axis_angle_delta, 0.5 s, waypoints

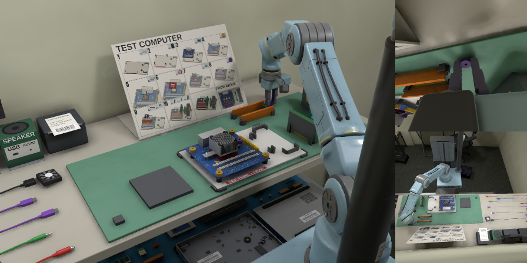R 646 -308 26, 0 0 -100, -3 -100 0, 17. Base. Camera -257 564 625, 73 -46 -50, -55 -84 -2

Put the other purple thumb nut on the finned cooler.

position: 0.0 0.0 1.7; gripper: 0.7
